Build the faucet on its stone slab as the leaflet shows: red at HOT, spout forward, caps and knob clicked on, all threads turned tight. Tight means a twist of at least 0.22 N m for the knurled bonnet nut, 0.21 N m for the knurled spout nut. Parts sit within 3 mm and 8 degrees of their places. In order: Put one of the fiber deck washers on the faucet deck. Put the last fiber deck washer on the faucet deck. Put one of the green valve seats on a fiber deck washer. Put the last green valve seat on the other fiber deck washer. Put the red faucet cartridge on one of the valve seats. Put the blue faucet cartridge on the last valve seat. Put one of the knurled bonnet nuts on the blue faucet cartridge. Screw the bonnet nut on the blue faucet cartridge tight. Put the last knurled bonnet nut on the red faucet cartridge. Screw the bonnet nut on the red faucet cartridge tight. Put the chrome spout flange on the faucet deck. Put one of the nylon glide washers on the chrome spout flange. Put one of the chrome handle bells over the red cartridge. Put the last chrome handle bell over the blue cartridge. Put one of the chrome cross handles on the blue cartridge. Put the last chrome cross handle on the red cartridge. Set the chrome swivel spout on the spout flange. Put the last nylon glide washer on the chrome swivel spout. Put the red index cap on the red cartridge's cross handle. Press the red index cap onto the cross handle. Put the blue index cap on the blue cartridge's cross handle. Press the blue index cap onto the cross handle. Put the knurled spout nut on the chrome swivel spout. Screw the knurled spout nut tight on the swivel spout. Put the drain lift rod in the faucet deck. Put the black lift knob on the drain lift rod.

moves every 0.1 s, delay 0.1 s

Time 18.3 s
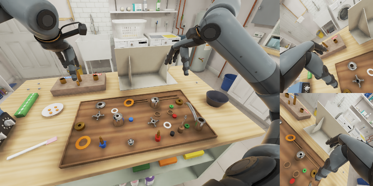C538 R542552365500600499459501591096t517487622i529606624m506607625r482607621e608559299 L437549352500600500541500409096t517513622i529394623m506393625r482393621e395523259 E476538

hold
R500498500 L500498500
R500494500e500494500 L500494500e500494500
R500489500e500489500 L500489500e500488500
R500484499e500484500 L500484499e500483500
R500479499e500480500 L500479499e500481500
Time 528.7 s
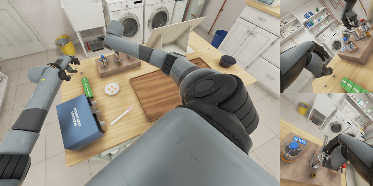C556 R461623420500600500480500598024t512526623i525568625m506566625r486543556e538581339 L405619379505588547491547412031t517477624i526429625m506429624r485429621e412589247 E460557

Rt501495500i500505500m500506500r500499502
Rt503493500i501508499m500508499r500499505
Rt504495500i501506499r500497507
Ri500503500m500503500r500498507
Rt502499500i500499500r500499505
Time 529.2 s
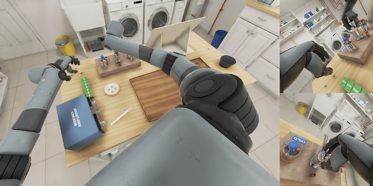C556 R461623420500600500480500598038t515520623i526575624m506574624r487541562e538580340 L405620379505588547491547412031t517477624i526429625m506429624r485429621e412589247 E460557

Ri500499500r500500503
hold
Rr500500501
R500497500
R500484500
R502470499t501502500i500498500m500497500
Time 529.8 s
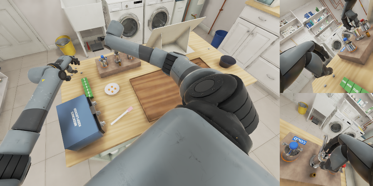C556 R461621420500600500480500598038t516519623i526574625m506574625r487540566e538580340 L405620379505588547491547412031t517477624i526429625m506429624r485429621e412589247 E460557

R514468494500498500500t501504500i500496500m500495500
R528474489500495500500i500496500m500495500
R542487485500493500500t500504500i500496500m500495500
R550497482500492500500t500503500i500496500e558496489
R553503481499492499500t500503500i500496500
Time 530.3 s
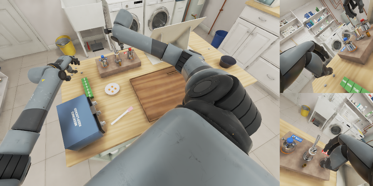C556 R474610415499600501473499596029t517524623i526569625m506568625r487540566e551578339 L405620379505588547491547412031t517477624i526429625m506429624r485429621e412589247 E460557

R553503480499491499500t500503500m500499500
R552503480499491500500t500506499i500497499m500496499
R552503479499491500500t500500501i500499500m500499500
R552503479499491500500t500504499i500498499m500498499
R552503480500491499500t501511497i500494499m500495498r500500497
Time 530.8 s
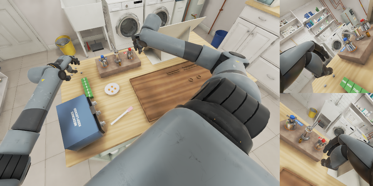C556 R503611404500600500457500590021t517528623i525565624m506565624r487540566e582572328 L405619379505588547491547412031t517477624i526429625m506429624r485429621e412589247 E460557

R552503480500491499500t500500501i500501500m500501500r500500501
R552503480499491500500t500496501m500503501r500500501
R552503481499491500500
R553503481499492499500i500502501
R554503481500492499500t500499500
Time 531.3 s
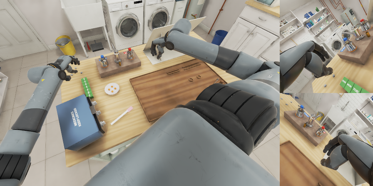C556 R531613394499600500443499582022t517528623i525566624m506566624r487540567e602565307 L405619379505588547491547412031t517477624i526429625m506429624r485429621e412589247 E460557

R553503481500491500500
R554503481499491500500
R554503481499492499500
R554503481499492499500
R554503481499492499500
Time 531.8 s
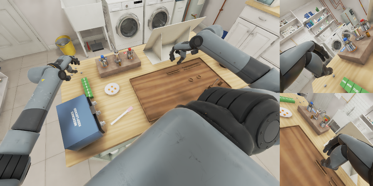C556 R562614382500600500430500571023t517527623i525567625m506566624r487540567e610569283 L405619379505588547491547412031t517477624i526429625m506429624r485429621e412589247 E460557

R554503481500491499500e501509475
R555503481500491500500e497515479
R555504481499492500500
R554504481499492500500
R554504480499491499500
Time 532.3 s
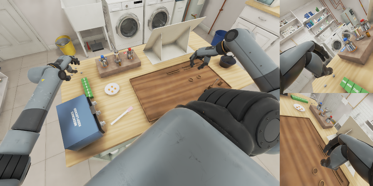C556 R587615373500600500420500560023t517527623i525567625m506566624r487540567e610573273 L405619379505588547491547412031t517477624i526429625m506429624r485429621e412589247 E460557

R554503480500491500500
R553503481500492500500
R551505482499492499500
R540512486499494499500
R526518491499496500500e500499504
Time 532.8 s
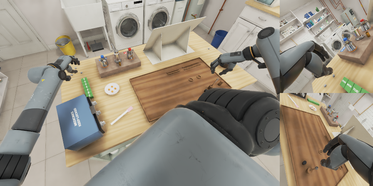C556 R617619362500600500411500546023t517527623i525566625m506566624r487540567e610573271 L405619379505588547491547412031t517477624i526429625m506429624r485429621e412589247 E460557

R512514495
hold
R500500500500500499500
hold
R500501500
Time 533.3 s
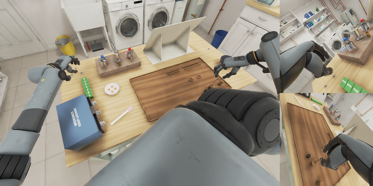C556 R620622360500600500410500544023t517527623i525566625m506566624r487540567e610573272 L405619379505588547491547412031t517477624i526429625m506429624r485429621e412589247 E460557

R500511500
R501520500
R501523501
R500521500
R500513500
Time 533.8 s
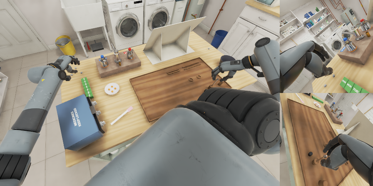C556 R620630361500600500410500544023t517527623i525566625m506566624r487540567e609575273 L405619379505588547491547412031t517477624i526429625m506429624r485429621e412589247 E460557

hold
hold
Rt500502500i500497500m500497500
Rt500505500i499494500m500495500
Rm500495500
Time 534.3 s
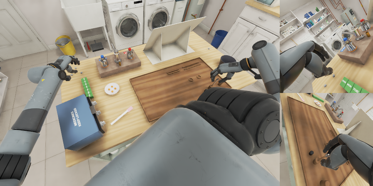C556 R620632361500600500410500544019t517529623i525564625m506564625r487540567e609576273 L405619379505588547491547412031t517477624i526429625m506429624r485429621e412589247 E460557

Rt500504500i499494500m500495500
Rt500504500i499494500m500495500
Rt500504500i499494500m500495500
Rt500504500i499493500m500495500
Rt500504500m500495500
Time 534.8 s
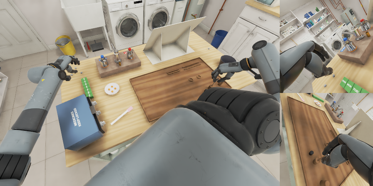C556 R620632361500600500410500544004t517535623i524555625m506556625r487540567e609576273 L405619379505588547491547412031t517477624i526429625m506429624r485429621e412589247 E460557

Rt500504500i500496499m500495500
Rt500504500
Rt500501500i500498500m500499500
Rt500503499i500497500m500498499r500500499
Rr500500497
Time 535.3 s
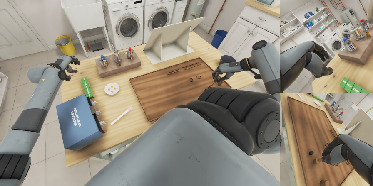C556 R620632361500600500410500544000t517538624i524552625m506553625r487540567e609576273 L405619379505588547491547412031t517477624i526429625m506429624r485429621e412589247 E460557

Rt500505499i500496499m500497499
Rr500500497
Rr500500497
Ri500497499r500501498
R499498500
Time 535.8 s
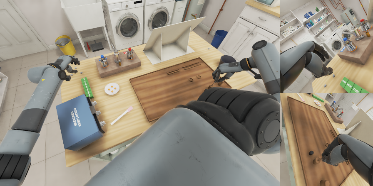C556 R620632361500600500410500544000t517538624i524550625m506552625r487540562e609576273 L405619379505588547491547412031t517477624i526429625m506429624r485429621e412589247 E460557

R500491500
R498482500
R486476503500501500500
R473475507500502500500e503493494
R461483511500503500500e502495495
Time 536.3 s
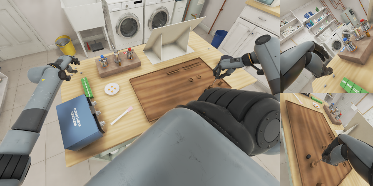C556 R616624362500600500411500546000t517538624i524549624m506552625r487541562e609575272 L405619379505588547491547412031t517477624i526429625m506429624r485429621e412589247 E460557

R452491513500503500500
R449496514500503500500
R449496515500503501500
R450496515501503501500t501505498i500498499m500496498r500500499
R449496515501503501500
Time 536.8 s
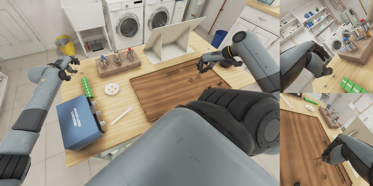C556 R590620370500600500414501550000t517539624i524548624m506552625r487541562e610574272 L405619379505588547491547412031t517477624i526429625m506429624r485429621e412589247 E460557

R449496515500503500500
R450495515500503500500
R450495514501504501500e498497519
R450496514501504501500
R450496514500503500500
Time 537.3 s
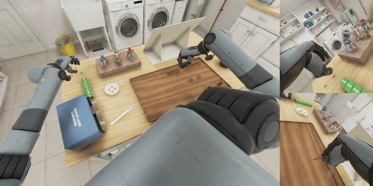C556 R560618379500600500418500557000t517539623i524548624m506551625r487541561e608574283 L405620379505588547491547412031t517477624i526429625m506429624r485429621e412589247 E460557

R450496515500503500500m500497499
R450496515501503500500
R450496515501503501500
R450495515501504501500
R451495514501504500500
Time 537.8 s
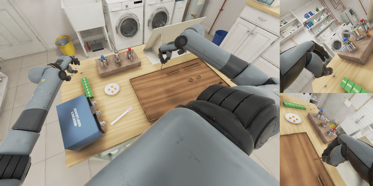C556 R535616387500600500421500561000t517539623i524549624m506551625r487541561e604573297 L405620379505588547491547412031t517477624i526429625m506429624r485429621e412589247 E460557

R450495514501503500500
R450496515500503501500
R450496516500503501500
R450496516501504501500
R450495516501504501500
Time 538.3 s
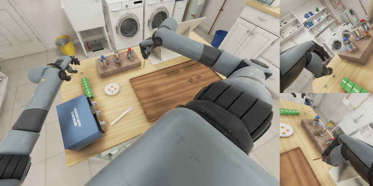C556 R505614396501600500425500566000t517539623i524549624m506551625r487541561e590571320 L405620379504588547491547412031t517477624i526429625m506429624r485429621e412589247 E460557

R450495515501503500500
R450495515501503500500
R450496515500503501500
R450497515500503501500
R452497514501503500500
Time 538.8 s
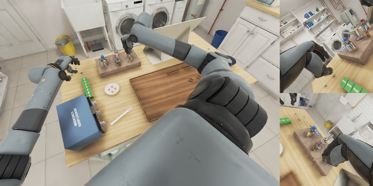C556 R481612404500600500429500570000t517539623i524549624m506551625r487541561e572575332 L405620379504588547491547412031t517477624i526429625m506429624r485429621e412589247 E460557

R462500511501503500500
R474504507
R487504503
hold
hold
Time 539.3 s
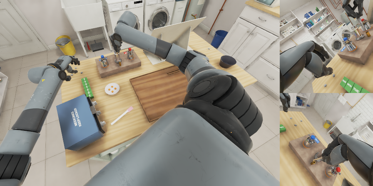C556 R466612408501600501431500572000t517539623i524549624m506551625r487541561e555578338 L405620379505588547491547412031t517477624i526429625m506429624r485429621e412589247 E460557

hold
R499501499503500498500
R498503498506500495500
R498503497508500493500
R498503497507500493500
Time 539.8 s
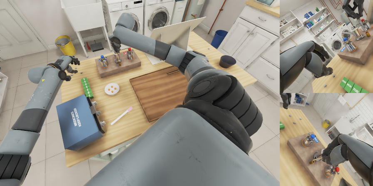C556 R466613408507599508431499572000t517539623i524549624m506551625r487541561e555579338 L405620379505588547491547412031t517477624i526429625m506429624r485429621e412589247 E460557

R499505498505500495500
R499507499
R500505500
hold
hold
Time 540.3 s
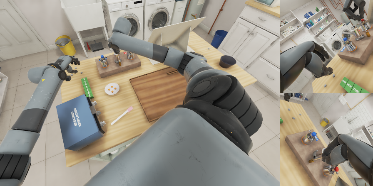C556 R466616407511599513431499572000t517539623i524549624m506551625r487541561e554579338 L405620379505588547491547412031t517477624i526429625m506429624r485429621e412589247 E460557

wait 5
R501499499
hold
hold
R500500499
R500502499
R500504500
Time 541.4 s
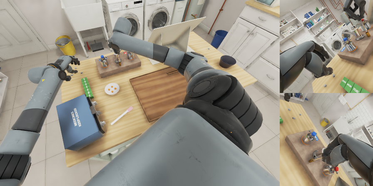C556 R466615407511599513431499572000t517539623i524549624m506551625r487541561e554579338 L405620379505588547491547412031t517477624i526429625m506429624r485429621e412589247 E460557

R500505500
R500504500
hold
hold
hold
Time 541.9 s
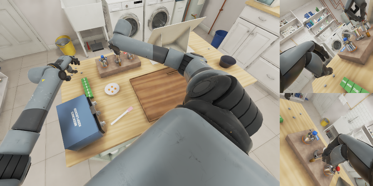C556 R466617407511599512431499572000t517539623i524549624m506551625r487541561e554580338 L405620379505588547491547412031t517477624i526429625m506429624r485429621e412589247 E460557

R500506499
R500511500
R500514500
R500513500
Rt500502499i500501500m500501499r500500501
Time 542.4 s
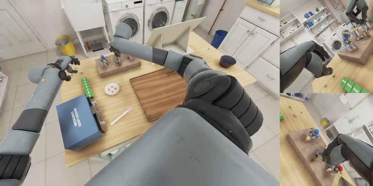C556 R466623407511599512431499572000t517539623i524549624m506551625r487541561e554582337 L405620379505588547491547412031t517477624i526429625m506429624r485429621e412589247 E460557

Rt500496500i501508501m500507500r500499504
R500499500t500492500i501512501m500512500r500499505
Ri501512501m500511500r500499505
Ri501512500m500508499
Ri501505499m500503499r500500501
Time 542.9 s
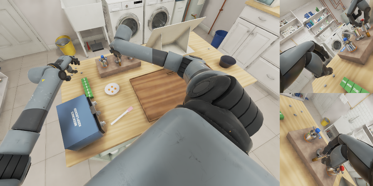C556 R466623407511599513431499572013t516532623i525561625m506562625r487540566e554582337 L405620379505588547491547412031t517477624i526429625m506429624r485429621e412589247 E460557

Ri500501499m500501500
Rm500499500
hold
R500498499m500499500
R500485499
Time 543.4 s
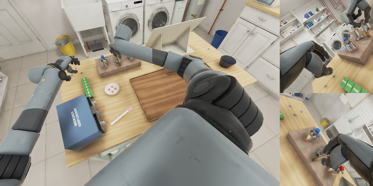C556 R466623407511599513431499572016t516531623i525563624m506564624r487540567e554582337 L405620379505588547491547412031t517477624i526429625m506429624r485429621e412589247 E460557

R502471499t500496500i500504500m500503500
R513470495500499500500t500494500i500505500m500505500
R527480489499497500500
R541494485498495500500
R549506484498494500500
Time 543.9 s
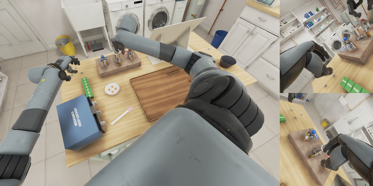C556 R476612403510599512428499569027t516525623i525568624m506568624r487540567e566577335 L405620379505588547491547412031t517477624i526429625m506429624r485429621e412589247 E460557

R552512482498494500500
R551513481497494500500e549482475
R550513481497494500500e546477473
R550513482498494500500
R551513481498494500500
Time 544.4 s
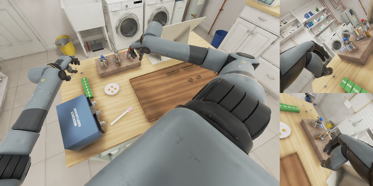C556 R504618393508599510421501561027t516525623i525568624m506568624r487540567e591567321 L405619379505588547491547412031t517477624i526429625m506429624r485429621e412589247 E460557

R551513481498494500500
R551512482498494500500
R551513483497494500500
R551513483497494500500
R552513482498494500500
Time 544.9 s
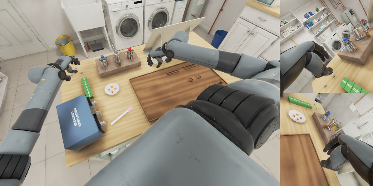C556 R528624384506599508415501552027t516525623i525568624m506568624r487540567e604562305 L405619379505588547491547412031t517477624i526429625m506429624r485429621e412589247 E460557

R553513483498494500500
R553513483498494500500
R553513483498494501500
R553513482498494501500 L500500500
R553512482498494500500e502513472
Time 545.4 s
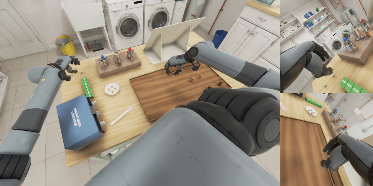C556 R556631374504600506409501542027t516525623i525568624m506568624r487540567e611565286 L405619379505588547491547412031t517477624i526429625m506429624r485429621e412589247 E460557

R553512483498494500500e499517474
R552513483498494500500e498513480
R552514482498494500500e499506486
R552514482498494501500
R552513482498494501500
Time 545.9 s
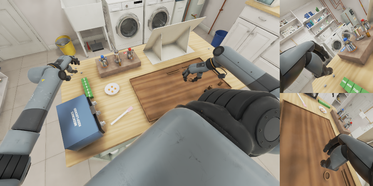C556 R587638363502600503405501530027t516525623i525568624m506568624r487540567e611571272 L405619379505588547491547412031t517477624i526429625m506429624r485429621e412589247 E460557

R551512483498494500500
R549511483498495500500
R541510486498496500500
R531508489499496500500
R517504495
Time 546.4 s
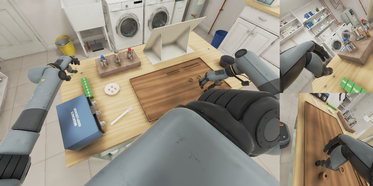C556 R610644355500600501402500521027t516525623i525568624m506568624r487540567e610573272 L405619379505588547491547412031t517477624i526429625m506429624r485429621e412589247 E460557

R506501498e502496503
R500500500499500500500
hold
hold
R501506499
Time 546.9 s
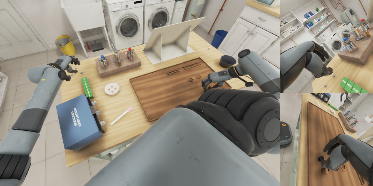C556 R611644354500600500402500520027t516525623i525568624m506568624r487540567e610572273 L405619379505588547491547412031t517477624i526429625m506429624r485429621e412589247 E460557

R502513499
R501516500
R500514500
R500508500
hold
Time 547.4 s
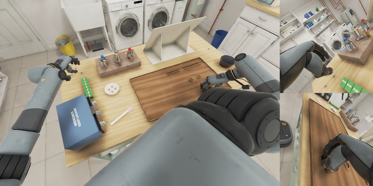C556 R612650354500600500402500520027t516525623i525568624m506568624r487540567e609575274 L405619379505588547491547412031t517477624i526429625m506429624r485429621e412589247 E460557

hold
Rt501503500i500499500m500498500
Rt501505500i500496500m500496500
Rm500496500
Rt500504500i500496500m500496500
Rt500503500i500496500m500496500
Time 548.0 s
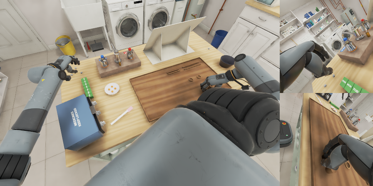C556 R612650354500600500402500520020t517529623i525565624m506565624r487540567e609575275 L405619379505588547491547412031t517477624i526429625m506429624r485429621e412589247 E460557

Rt500503500m500496500
Rt500503500i500496500m500495500
Rt500503500i500496500m500495500
Rt500498500i500496500m500501500
Rt500503499i500500499m500499499
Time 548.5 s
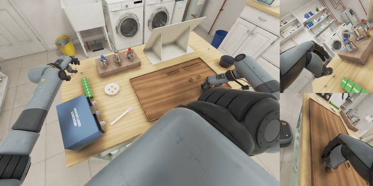C556 R612650354500600500402500520012t517532624i525560625m506559625r487540567e609575275 L405619379505588547491547412031t517477624i526429625m506429624r485429621e412589247 E460557

Rt500507498i500499499m500498498r500500498
Rm500497499r500500497
hold
Rt501505499r500500497
Rr500500497
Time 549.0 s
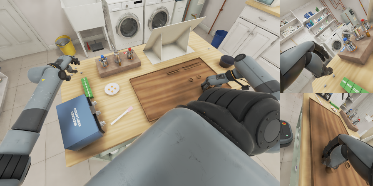C556 R612650354500600500402500520011t517533623i525561624m506560624r487540564e609575275 L405619379505588547491547412031t517477624i526429625m506429624r485429621e412589247 E460557

Ri500497500m500497499r500500497
Rt500505499r500500497
R500498500t500506499i500496499m500496499r500500497
R499491500
R497483501t501508498m500495499r500501498
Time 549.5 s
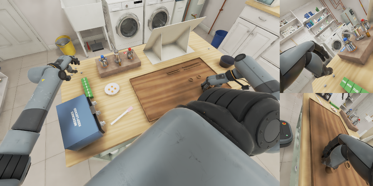C556 R612650354500600500402500520011t517533624i525560625m506560625r487540559e609574274 L405619379505588547491547412031t517477624i526429625m506429624r485429621e412589247 E460557

R484478505500501500500
R469478510500502500500m500496498r500501499
R458481514500503500500i500496499r500501499e503492499
R453485516500504500500r500501499
R451487517500504500500
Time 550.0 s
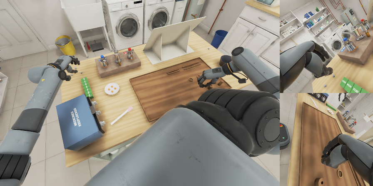C556 R600640359500600500403500523010t517533624i525560624m506559625r487541558e611571273 L405619379505588547491547412031t517477624i526429625m506429624r485429621e412589247 E460557

R451488517500504500500t500509498r500501499
R451488517500504501500m500496498
R451487517501503501500
R451487517501503501500m500495498e499495519
R452487517500504500500
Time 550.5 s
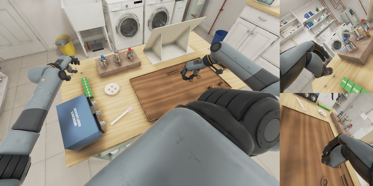C556 R574633368500600500405500530010t517533624i525560625m506559624r486543556e610571278 L405619379505588547491547412031t517477624i526429625m506429624r485429621e412589247 E460557

R452487517500504500500
R451487518501504501500
R451487517501504501500
R452487517500503500500
R451487517500503500500
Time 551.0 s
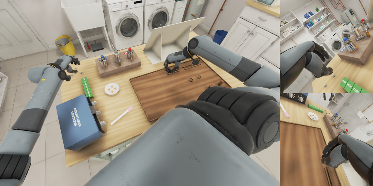C556 R544626379500600500407500537010t517533624i525560625m506559624r486543556e607567296 L405619379504588547491547412031t517477624i526429625m506429624r485429621e412589247 E460557

R452488517501504501500
R452488517501504501500e485489533
R452487517501504500500
R452487518501504500500
R452487518501504501500
